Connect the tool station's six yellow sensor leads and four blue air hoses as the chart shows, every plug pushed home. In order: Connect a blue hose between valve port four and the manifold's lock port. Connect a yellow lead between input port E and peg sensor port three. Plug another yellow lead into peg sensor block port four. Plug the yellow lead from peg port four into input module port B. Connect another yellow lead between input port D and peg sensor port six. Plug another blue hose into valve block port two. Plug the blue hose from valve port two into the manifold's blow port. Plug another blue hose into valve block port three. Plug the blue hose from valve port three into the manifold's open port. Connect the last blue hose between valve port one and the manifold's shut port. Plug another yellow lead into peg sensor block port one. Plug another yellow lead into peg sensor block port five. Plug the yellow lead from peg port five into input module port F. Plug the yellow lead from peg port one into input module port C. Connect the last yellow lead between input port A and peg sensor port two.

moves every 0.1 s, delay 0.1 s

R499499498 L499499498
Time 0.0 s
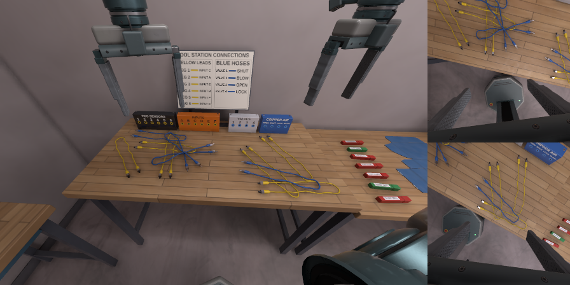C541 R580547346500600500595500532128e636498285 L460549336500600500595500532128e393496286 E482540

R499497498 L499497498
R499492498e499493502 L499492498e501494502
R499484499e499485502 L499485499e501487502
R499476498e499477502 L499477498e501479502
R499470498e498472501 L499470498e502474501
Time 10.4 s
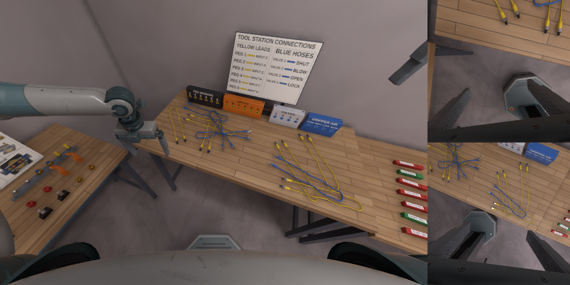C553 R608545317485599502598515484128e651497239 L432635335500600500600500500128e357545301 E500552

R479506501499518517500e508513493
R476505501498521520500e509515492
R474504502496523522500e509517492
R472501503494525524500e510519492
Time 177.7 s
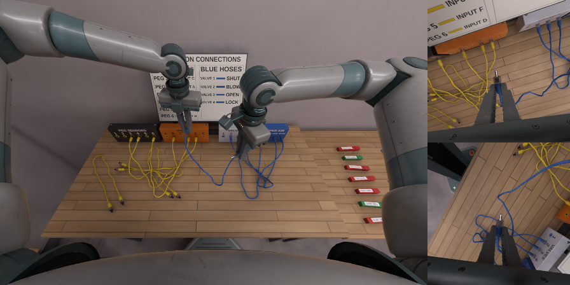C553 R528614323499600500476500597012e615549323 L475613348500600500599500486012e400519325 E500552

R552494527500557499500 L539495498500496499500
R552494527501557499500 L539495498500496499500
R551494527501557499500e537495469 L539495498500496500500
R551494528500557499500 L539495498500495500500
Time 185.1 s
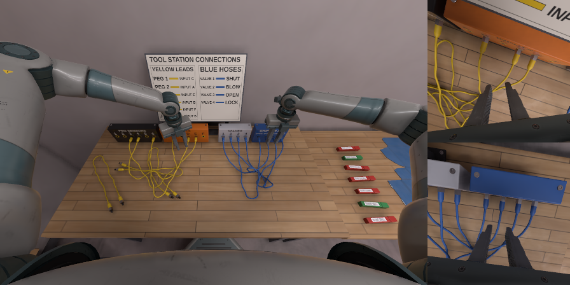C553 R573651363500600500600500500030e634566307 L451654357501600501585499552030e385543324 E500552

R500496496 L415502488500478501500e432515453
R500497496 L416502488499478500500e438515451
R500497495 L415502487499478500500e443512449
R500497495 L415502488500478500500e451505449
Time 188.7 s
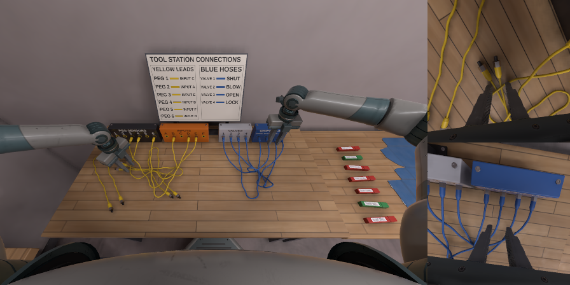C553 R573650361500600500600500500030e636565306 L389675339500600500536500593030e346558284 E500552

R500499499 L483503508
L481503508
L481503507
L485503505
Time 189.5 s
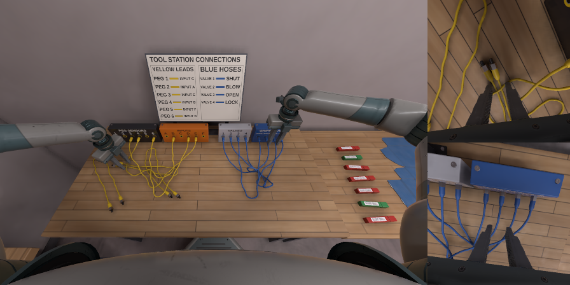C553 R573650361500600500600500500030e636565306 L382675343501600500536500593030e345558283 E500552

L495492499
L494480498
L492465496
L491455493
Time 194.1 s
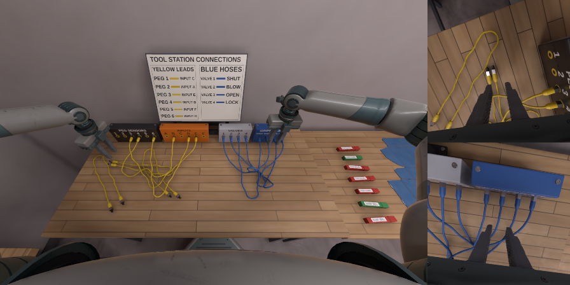C553 R574650360501600500600499500030e636565305 L371659349498600499518501598030e344552279 E500552

L509509497500499500489
L515519496501498499500
L518530495
L515534495500498499500
L510533496
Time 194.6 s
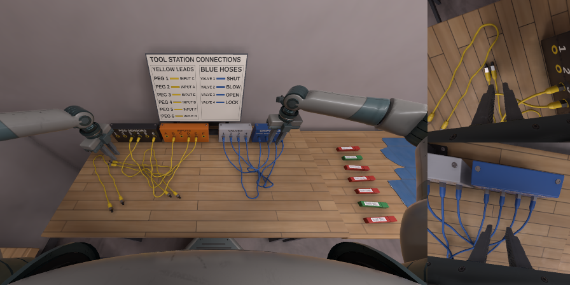C553 R574650361501600500600499500030e636565306 L375666349499600500516500599019e345555282 E500552

L504528497
L496518496
L488508495501500500500
L484501496
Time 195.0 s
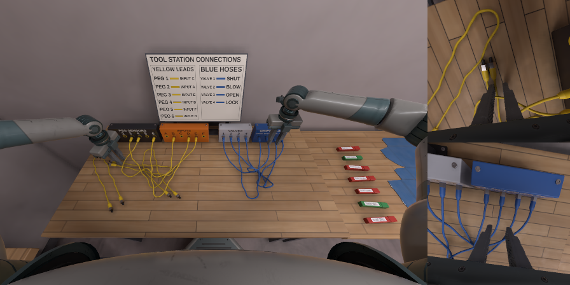C553 R574650360501600500600499500030e636565305 L376675347500600499515501599019e346559283 E500552

L483499499
L483499501e500499500
L484499502
L488499501
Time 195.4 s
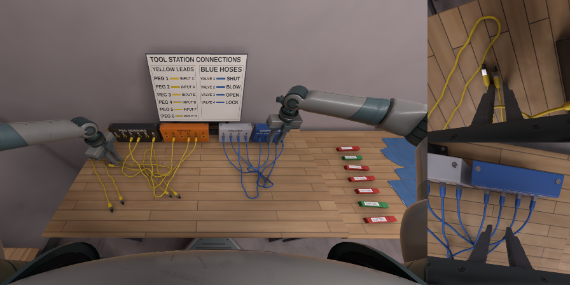C553 R574650361501600500600499500030e636565306 L370675347500600500515500599019e345559282 E500552

hold
hold
hold
hold
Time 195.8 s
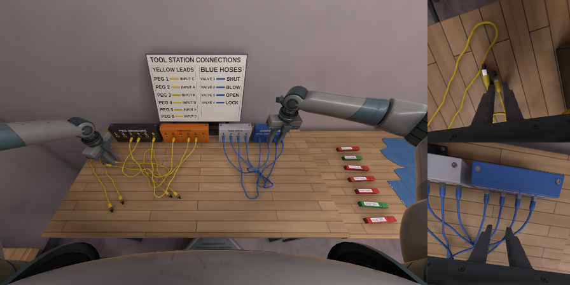C553 R574650360501600500600499500030e636565306 L367675348500600500515500599019e345559281 E500552

hold
hold
L499499499
L497499500
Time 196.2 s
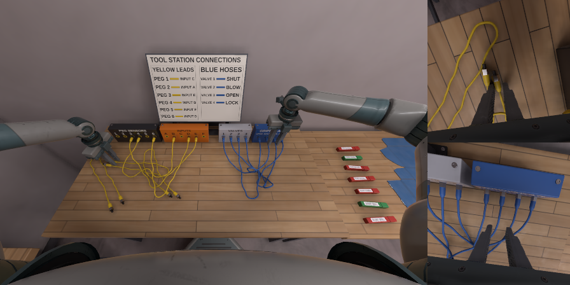C553 R574650360501600500600499500030e636565305 L367675348500600500515500599019e345559281 E500552

hold
hold
L499499499
hold
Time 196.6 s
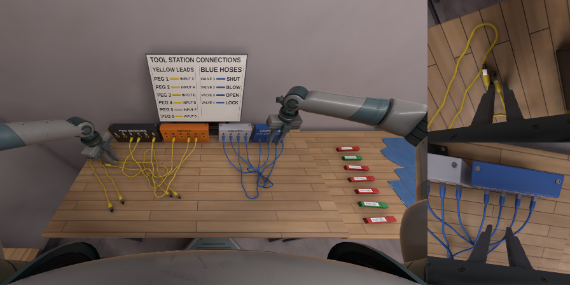C553 R574650360501600500600499500030e636565306 L367675348500600500515500599019e345559281 E500552

hold
hold
L500499499500500500481
hold
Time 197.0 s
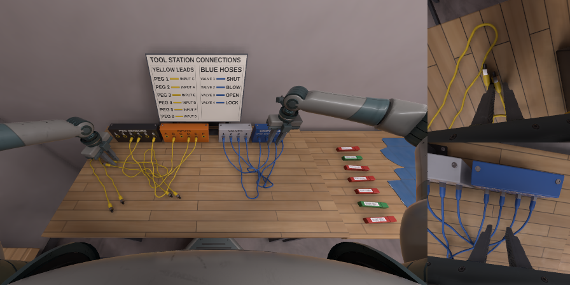C553 R574650360501600500600499500030e636565306 L366675348500600500515500599019e345559281 E500552

hold
hold
hold
L501498499
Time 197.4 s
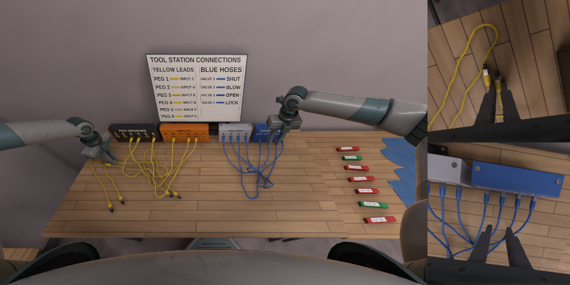C553 R574650360501600500600499500030e636565306 L366675348500600500515500599012e345559281 E500552

hold
hold
hold
hold
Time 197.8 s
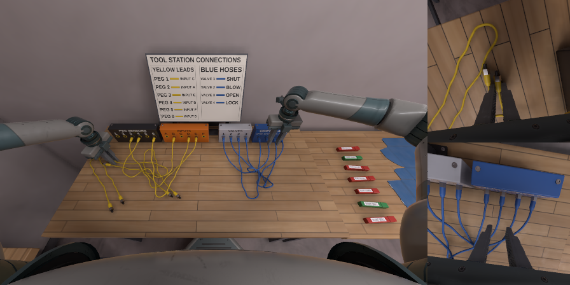C553 R574650360501600500600499500030e636565305 L366675348500600500515500599012e345559281 E500552

hold
hold
hold
hold
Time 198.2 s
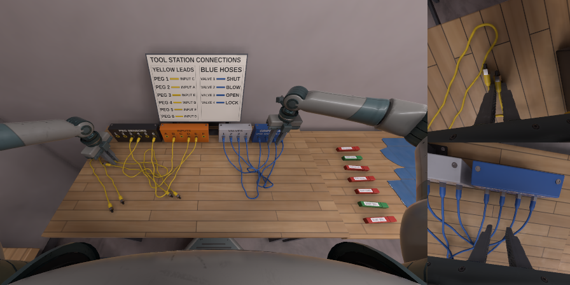C553 R574650360501600500600499500030e636565305 L366675348500600500515500599012e345559281 E500552

L501484499
L502466499500501501500
L506444498500503501500
Re498502502 L510430497500506502500e492474485
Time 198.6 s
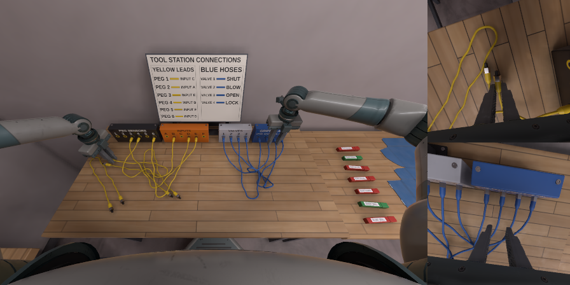C553 R574650360501600500600499500030e636565305 L367666348499600500516500599012e343556278 E500552

L517422495500510503500e494472487
L524420494501514504500e496474490
L530422492501518505500e498476493
L535423492501521506500e501475499
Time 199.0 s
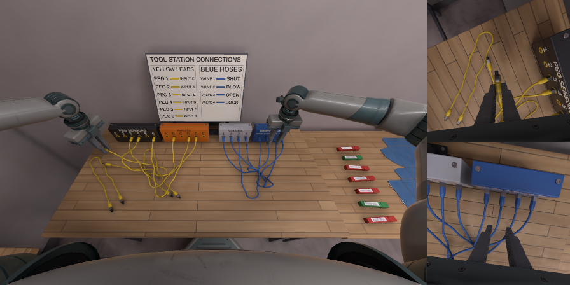C553 R574650361501600500600499500030e636565306 L374640347495600502530499595012e341547272 E500552

L537425491502523507500e504475504
L539425491502524507500e506473507
L540425491503524507500e507472508
L540425491503524506500e509470510
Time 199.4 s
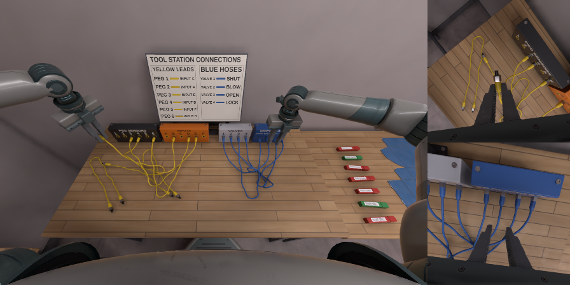C553 R574650361501600500600499500030e636565306 L386615344489599508554500584012e341538272 E500552

L540425491503524506500e511468512
L540425492504524505500e513465512
L541425492504524505500
L541424492505524505500
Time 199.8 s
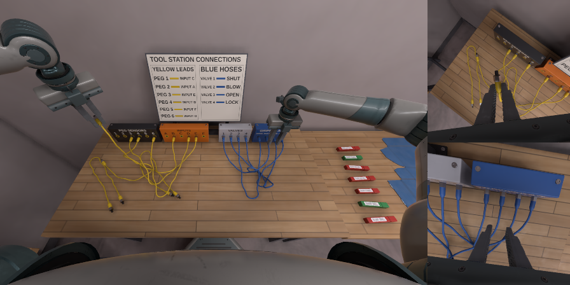C553 R574650361501600500600499500030e636565306 L399591342486598517575500566012e345527275 E500552

L538423493506523505500
L534421494507523504500
L527419496507522504500e514463500
L520417498508521504500e513464496
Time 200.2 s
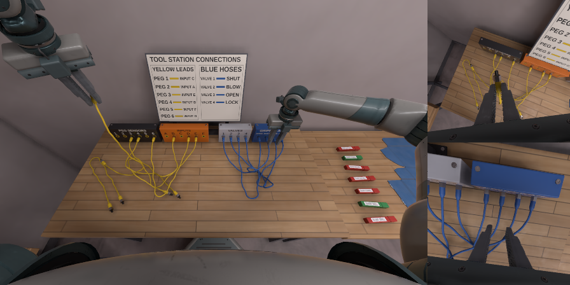C553 R574650361501600500600499500030e636565306 L410565340486595528590500544012e349515276 E500552

L513416500510519504500e511467492
L508415501511517504500e509471490
L505414501511517503500e508474489
L503414502511516503500e509475490
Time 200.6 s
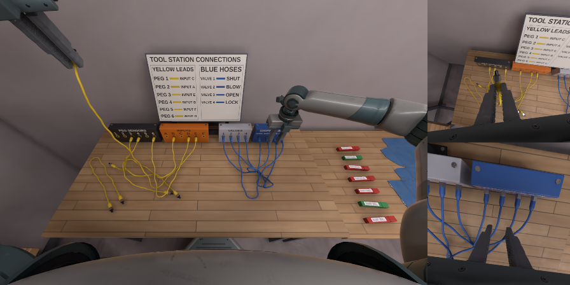C553 R574650361501600500600499500030e636565306 L414536341490591541597500524012e352505273 E500552

L502414502512516502500e509477491
L502417502512515502500e509478492
L502429501510513501500e508482494
L502444500508511501500e507486496
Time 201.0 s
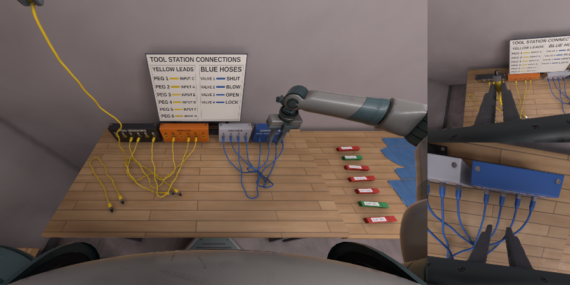C553 R574650361501600500600499500030e636565306 L415509342497585553600500506012e355497270 E500552

L502466500
L501482499503503500500
hold
hold
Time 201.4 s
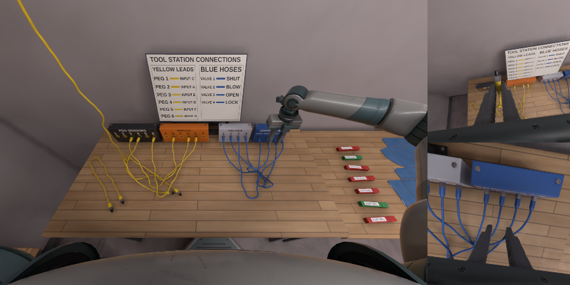C553 R574650361500600500600499500030e636565306 L415501342500582557600501500012e356495269 E500552

hold
hold
hold
hold
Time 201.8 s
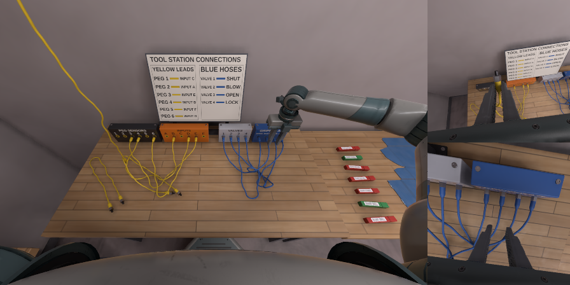C553 R574650361501600500600499500030e636565306 L415501342500582557600500500012e356495269 E500552

L500500498
hold
hold
hold
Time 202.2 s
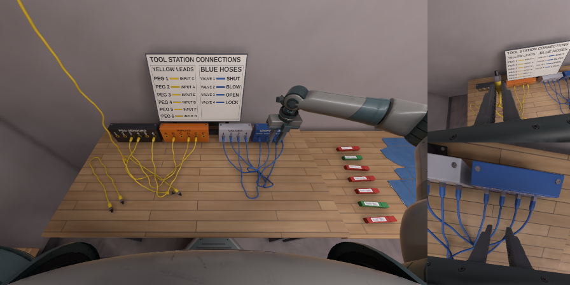C553 R574650361501600500600499500030e636565306 L415501342500582557600500500012e356495269 E500552

hold
hold
B500505500
B499514500
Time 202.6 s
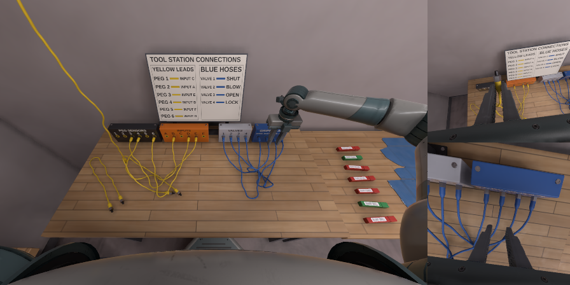C553 R573650361500600500600500500030e635565306 L415501342500582557600500500012e355495269 E500552

B497524500
R495497498500500500500 B496534500
R495497498 B495544500
B495552500
